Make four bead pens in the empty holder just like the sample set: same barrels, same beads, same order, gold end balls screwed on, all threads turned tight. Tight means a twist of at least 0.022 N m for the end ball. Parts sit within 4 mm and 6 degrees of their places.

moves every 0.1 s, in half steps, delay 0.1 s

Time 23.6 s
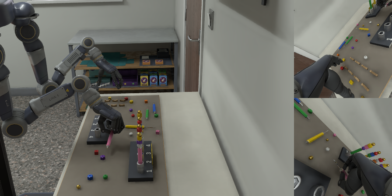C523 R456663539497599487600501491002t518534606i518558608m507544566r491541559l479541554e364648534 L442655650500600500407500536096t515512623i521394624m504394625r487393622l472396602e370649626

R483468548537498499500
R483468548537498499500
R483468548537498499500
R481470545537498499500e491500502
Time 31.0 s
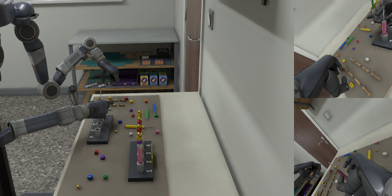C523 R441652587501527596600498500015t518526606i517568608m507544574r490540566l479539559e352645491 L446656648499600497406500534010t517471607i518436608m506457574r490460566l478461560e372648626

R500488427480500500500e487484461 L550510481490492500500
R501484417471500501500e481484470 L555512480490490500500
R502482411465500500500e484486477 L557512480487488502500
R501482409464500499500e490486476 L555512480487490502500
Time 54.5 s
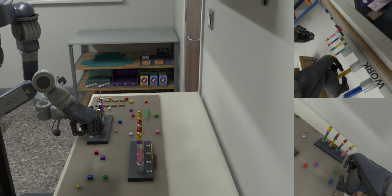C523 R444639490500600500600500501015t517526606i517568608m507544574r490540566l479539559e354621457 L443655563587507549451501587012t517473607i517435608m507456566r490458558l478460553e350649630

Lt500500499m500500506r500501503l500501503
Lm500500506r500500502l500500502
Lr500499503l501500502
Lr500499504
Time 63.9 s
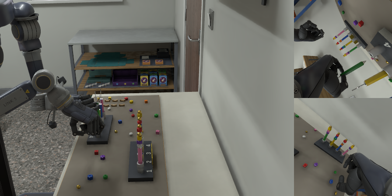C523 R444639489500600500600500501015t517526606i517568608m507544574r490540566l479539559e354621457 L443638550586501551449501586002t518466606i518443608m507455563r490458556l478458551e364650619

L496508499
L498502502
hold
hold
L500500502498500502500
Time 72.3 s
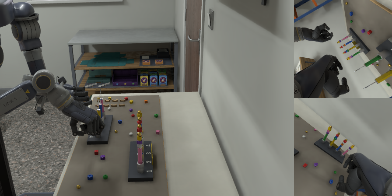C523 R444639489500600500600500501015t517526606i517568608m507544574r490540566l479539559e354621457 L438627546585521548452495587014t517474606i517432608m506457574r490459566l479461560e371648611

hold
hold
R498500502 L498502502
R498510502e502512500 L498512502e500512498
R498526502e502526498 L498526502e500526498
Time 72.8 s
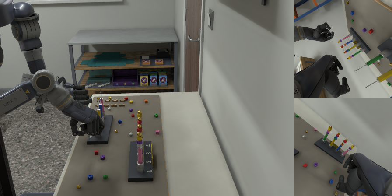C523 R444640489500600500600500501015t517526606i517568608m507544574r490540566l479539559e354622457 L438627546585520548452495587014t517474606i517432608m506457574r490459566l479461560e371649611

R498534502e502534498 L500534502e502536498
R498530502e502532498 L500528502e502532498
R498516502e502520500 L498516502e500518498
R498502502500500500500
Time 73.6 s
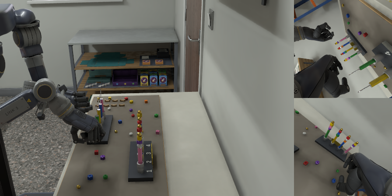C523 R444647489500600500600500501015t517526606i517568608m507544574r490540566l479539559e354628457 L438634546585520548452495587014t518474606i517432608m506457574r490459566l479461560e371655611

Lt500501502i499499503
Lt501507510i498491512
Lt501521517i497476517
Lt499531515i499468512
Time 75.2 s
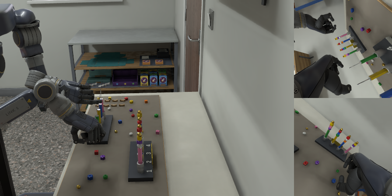C523 R444647489500600500600500501015t517526606i517568608m507544574r490540566l479539559e354628457 L442630555579536550447500584036t515488625i515417626m506457574r490459566l479461560e373655610

L531490565473488523500t500491500i500511500
L529490564473488523500t500491500i500512500
L529490564475488524500t500497500i500506500
L531494565475486524500t500497500i500504500
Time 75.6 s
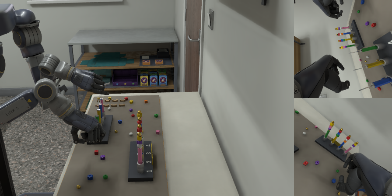C523 R444647490500600500600500501015t517526606i517568608m507544574r490540566l479539559e354628457 L449629568565560547438505579019t515478625i515430626m506457574r490459566l479461560e375654610

L531496565475486524500t500498499i500504499
L531504565475488524500t500493498i500508498m500500498r500500498l500500499
L531516565473488523500t500498500i500501500m500499500r499500500l500501500
L532530567473486523500m500500501
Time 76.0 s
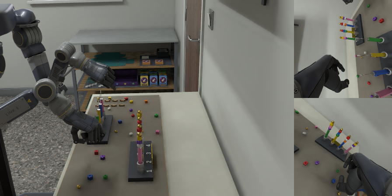C523 R444647489500600500600500501015t517526606i517568608m507544574r490540566l479539559e354628457 L455631582548579539430507571012t515473624i515435625m506457573r490460565l479461559e380653610

L532544567475486524500r500500501l500500501
L530552567475488524500m500500501
L530556567475488524500
L532558567475488524500
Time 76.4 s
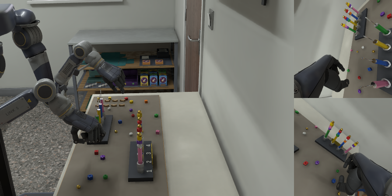C523 R444647490500600500600500501015t517526606i517568608m507544574r490540566l479539559e354628457 L462643596528592526422506562016t515475625i516432626m506457574r490460566l479461560e380653613

L532558567473488523500
L530558567474486521500
L529560564476486522500
L526558558480490519500
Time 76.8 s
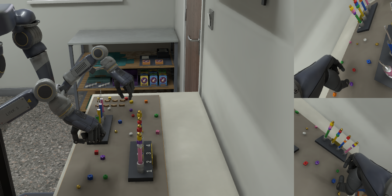C523 R444647490500600500600500501015t517526606i517568608m507544574r490540566l479539559e354628457 L469657610508599509415502553016t515475625i516432626m506457574r490460566l479461560e384652616

L520554544483492515500
L511544529488494510500
L503530515
L501516506
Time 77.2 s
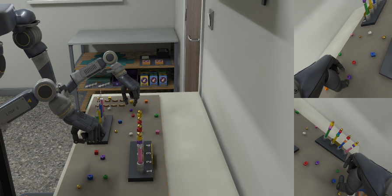C523 R444647490500600500600500501015t517526606i517568608m507544574r490540566l479539559e354628457 L472666616500600500413500550016t515475625i516432626m506457574r490460566l479461560e385652617

L498506502500500500500
hold
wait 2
L500506502
L500512502
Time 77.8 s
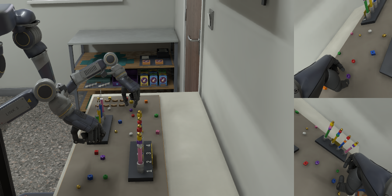C523 R444647490500600500600500501015t517526606i517568608m507544574r490540566l479539559e354628457 L472668616500600500413500550016t515475625i516432626m506457574r490460566l479461560e385652617

L498518500
L498522500
L498520500
L498512502
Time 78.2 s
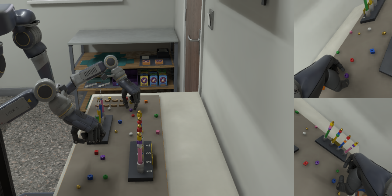C523 R444647490500600500600500501015t517526606i517568608m507544574r490540566l479539559e354628457 L472672616500600500413500550016t515475625i516432626m506457574r490460566l479461560e383653618

L498506502
hold
hold
Lt500494500i500505500
hold
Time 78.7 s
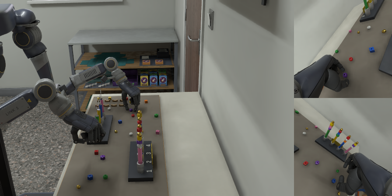C523 R444647490500600500600500501015t517526606i517568608m507544574r490540566l479539559e354628457 L472673616500600500413500550016t515475625i516432626m506457574r490460566l479461560e382653618

Lt500494500i500506500
Lt500494500i500507500
Lt500495500i500507500
Lt500495499i501508499
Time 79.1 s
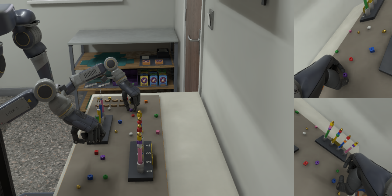C523 R444647490500600500600500501015t517526606i517568608m507544574r490540566l479539559e354628457 L472673616500600500413500550005t515467625i515437626m506457574r490460566l479461560e382653618

Lt500498499i501505498
Lt500494498i501508497m500500498r500500499l500500498
L498500502t501491497i501509497m500500497r500500497
L498494502l501500497
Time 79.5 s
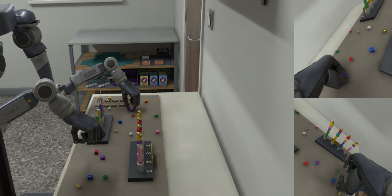C523 R444647490500600500600500501015t517526606i517568608m507544574r490540566l479539559e354628457 L472673616500600500413500550004t515467625i516440626m506456574r490460565l479461559e382653618

L498486500m500500497r500500497
L494472487t501492498m500500497r500500497l501499497
L487462473500502500500m500500497
L476452453500504500500m500500497r500500497l500500498
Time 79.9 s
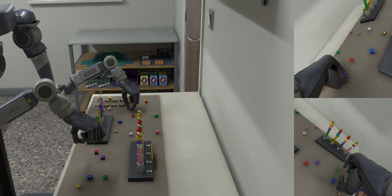C523 R444647490500600500600500501015t517526606i517568608m507544574r490540566l479539559e354628457 L471669614500600500413500550003t515466624i516440626m506456570r490460562l479460556e383653617

L470444433500506500500m500500497r500500497l500500498
L465442424500506500500
L462442420500506500500t502492498m500500497r500499498l500499498
L463442418500506500500
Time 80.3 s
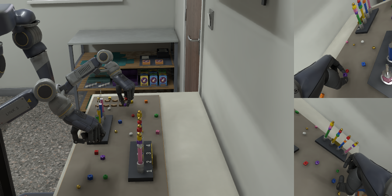C523 R444647490500600500600500501015t517526606i517568608m507544574r490540566l479539559e354628457 L464657599500600500415500553003t515466624i516441626m506456567r490460559l479460553e383652614

L463442418500506502500e518490471
L463442418500506502500r499499499e521486465
L463442418500506500500
L463442418500506500500
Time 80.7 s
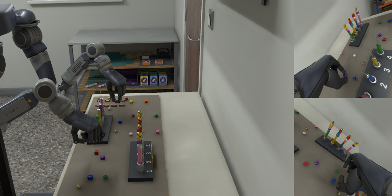C523 R444647489500600500600500501015t517526606i517568608m507544574r490540566l479539559e354628457 L456644581500600501418500557003t515466624i516441626m506456565r490458558l479459552e387649607

L461444417498508502500
L461448415498508502500
L461456415500506500500
L465468424500506500500
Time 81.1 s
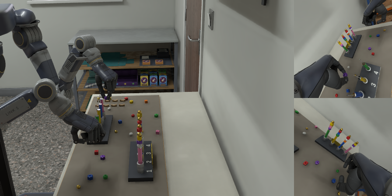C523 R444647489500600500600500501015t517526606i517568608m507544574r490540566l479539559e354628457 L448633561500600500421500561003t515466624i516441626m506456565r490458557l478459552e393644598

L469482437
L479494459
L488500479498502500500
L495502493
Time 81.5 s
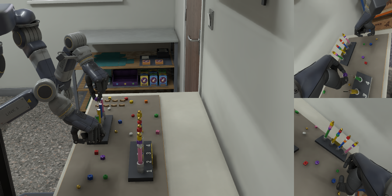C523 R444647489500600500600500501015t517526606i517568608m507544574r490540566l479539559e354628457 L442629549500600500422500563003t515466624i516441626m506456565r490458557l478459552e393643594

hold
L498500502
hold
hold
L500502502
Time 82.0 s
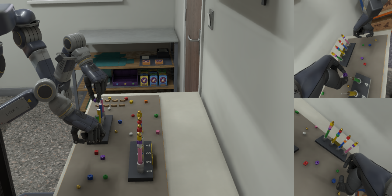C523 R444647489500600500600500501015t517526606i517568608m507544574r490540566l479539559e354628457 L442630548500600500423500563003t515466624i516441626m506456565r490458557l478459552e392643594

L500504502
L499508504
L499512504
L498516502
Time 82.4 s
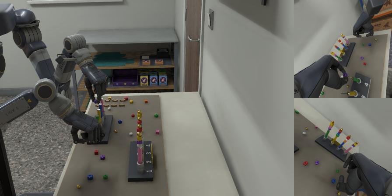C523 R444647489500600500600500501015t517526606i517568608m507544574r490540566l479539559e354628457 L442632549500600500423500563003t515466624i516441626m506456565r490458557l478459552e391644595

L496520501
L496526501
L496532501
L495536503
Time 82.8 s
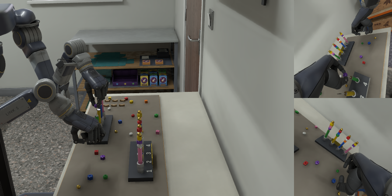C523 R444647489500600500600500501015t517526606i517568608m507544574r490540566l479539559e354628457 L442638548500600500423500563003t515466624i516441626m506456565r490458557l478459552e388647598

L495536503
L495528503
L498518502
L498508502
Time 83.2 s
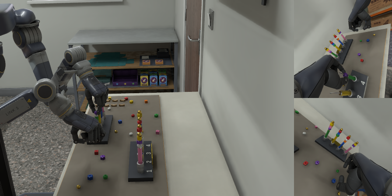C523 R444647490500600500600500501015t517526606i517568608m507544574r490540566l479539559e354628457 L441644549500600500423500563003t515466624i516441626m506456565r490458557l478459552e384650601

hold
hold
Lt501494498i501505498
Lt500498500i500502500
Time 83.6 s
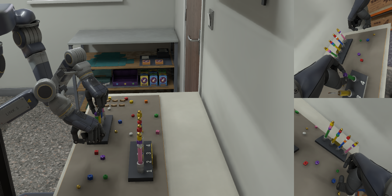C523 R444647489500600500600500501015t517526606i517568608m507544574r490540566l479539559e354628457 L441645549500600500423500563003t515467624i516441626m506456565r490458557l478459552e383650601

Lt500501500i500499500
Lt500502500i500498500
Lt500503500i500497500
Lt500504500i499496500
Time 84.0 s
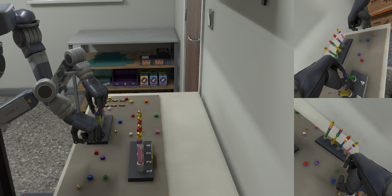C523 R444647489500600500600500501015t517526606i517568608m507544574r490540566l479539559e354628457 L441645549500600500423500563007t515469625i516438626m506456565r490458557l478459552e383650601

Lt500506500i499493500m500500502r500501504l500500502
hold
Lm500501507l500501505
Lr500500502
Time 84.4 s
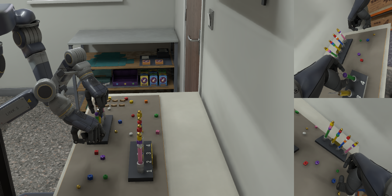C523 R444647489500600500600500501015t517526606i517568608m507544574r490540566l479539559e354628457 L441645549500600500423500563015t515474625i515432626m506456568r490459561l478460555e383650601

Lm500500505r500500502l500500503
Lm500500502r500500502
Lm500500502r500500502l501500501
Lm500500502r500500502
L498496502r500500502
L498484502r500500502l500501501
